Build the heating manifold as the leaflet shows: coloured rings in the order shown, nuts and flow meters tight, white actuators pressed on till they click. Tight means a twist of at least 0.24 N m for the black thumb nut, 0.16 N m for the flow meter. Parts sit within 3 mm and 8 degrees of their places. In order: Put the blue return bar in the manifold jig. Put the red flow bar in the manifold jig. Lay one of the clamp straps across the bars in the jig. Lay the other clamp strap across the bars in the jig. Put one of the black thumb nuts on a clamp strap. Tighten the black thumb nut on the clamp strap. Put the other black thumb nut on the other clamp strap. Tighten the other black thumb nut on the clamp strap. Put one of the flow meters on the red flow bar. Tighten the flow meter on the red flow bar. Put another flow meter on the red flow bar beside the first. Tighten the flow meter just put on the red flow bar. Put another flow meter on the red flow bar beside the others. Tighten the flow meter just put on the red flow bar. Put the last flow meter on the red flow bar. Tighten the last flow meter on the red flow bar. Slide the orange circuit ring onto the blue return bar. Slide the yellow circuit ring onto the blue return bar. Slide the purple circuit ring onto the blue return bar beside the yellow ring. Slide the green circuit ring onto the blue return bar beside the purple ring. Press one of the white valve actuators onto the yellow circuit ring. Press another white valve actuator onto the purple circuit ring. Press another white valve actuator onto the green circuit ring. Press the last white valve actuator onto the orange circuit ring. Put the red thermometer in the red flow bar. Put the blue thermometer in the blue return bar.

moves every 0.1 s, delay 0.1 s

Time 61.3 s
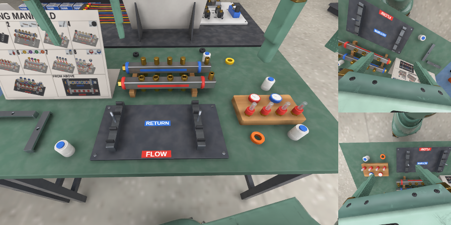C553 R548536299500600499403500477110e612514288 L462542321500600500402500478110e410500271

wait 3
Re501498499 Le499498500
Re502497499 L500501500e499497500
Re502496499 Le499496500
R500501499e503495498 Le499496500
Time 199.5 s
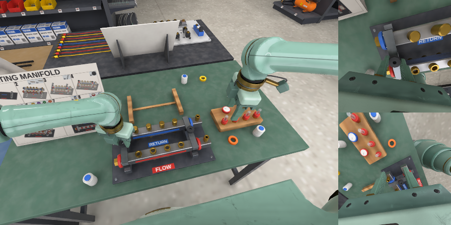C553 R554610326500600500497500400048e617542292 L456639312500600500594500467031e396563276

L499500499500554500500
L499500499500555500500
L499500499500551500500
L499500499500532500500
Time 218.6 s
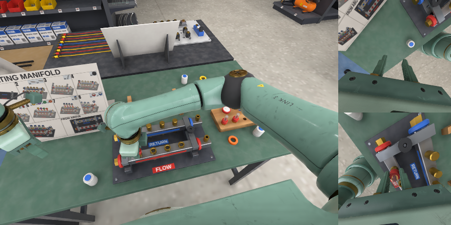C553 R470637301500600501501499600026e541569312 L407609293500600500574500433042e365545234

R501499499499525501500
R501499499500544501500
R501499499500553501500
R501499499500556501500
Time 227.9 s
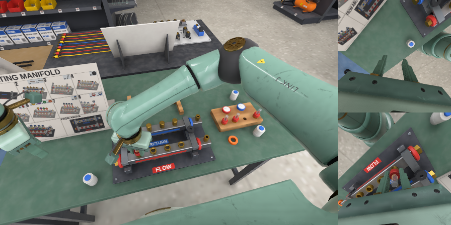C553 R470637301499600499405500531026e535551316 L407609293500600500574500433042e365545234

R500500500501512500500
hold
hold
R501499500501498500515
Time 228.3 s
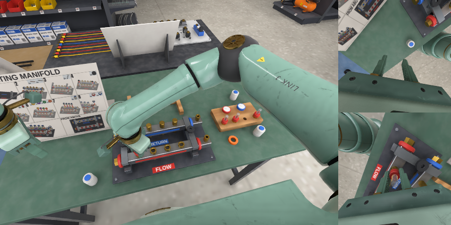C553 R470637301499600500418500557026e535550316 L407608293500600500574500433042e364544234

R501499500501493500512
R500500500500476500500
R500500500500458499500
R500500500501449499500
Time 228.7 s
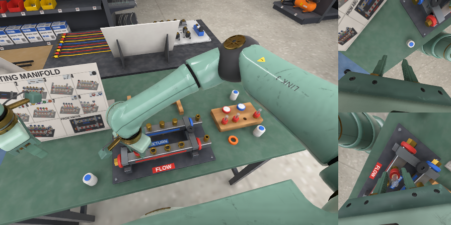C553 R470637300499600500410499543038e535551316 L407608293500600500574500433042e365545234

R500499500500448500500
R500500500500447500500
R500500500500447500500
R500500499500447500500
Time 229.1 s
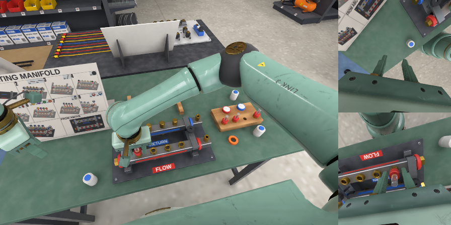C553 R470637301500600500405500468038e537554316 L407608293500600500574500433042e365545234

R500500499500448500500
R500500500501448500500
R501500500501448499500
R501499500500447499500
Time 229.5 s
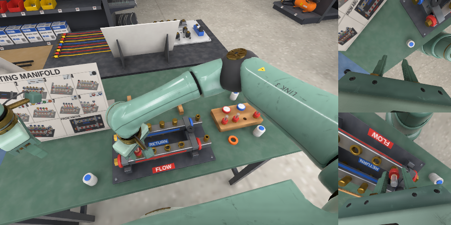C553 R470637301499600500455500411038e538558315 L407608293500600500574500433042e365545234

R500499500500448499500
R500500499500448500500
R500500499500448500500
R500500500500448500500
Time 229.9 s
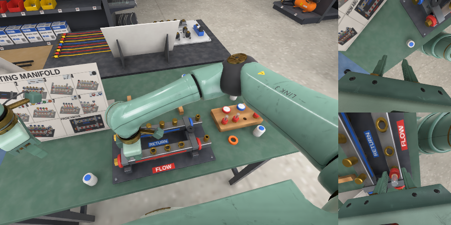C553 R470637301500600500531500405038e539560315 L407608293500600500574500433042e365545234

R500500500500447500500
R500500500501447500500
R500499500501447500500
R500499499500447500500
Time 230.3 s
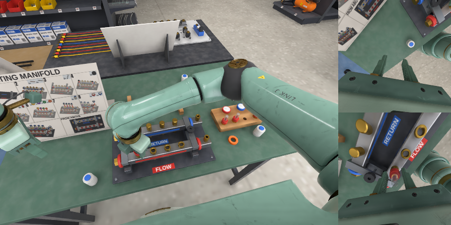C553 R470637301500600500589500454038e540563314 L407608293500600500574500433042e365545234

R501500499500447499500
R501500500501448499500
R500500500500448500500
R500500500500448500500
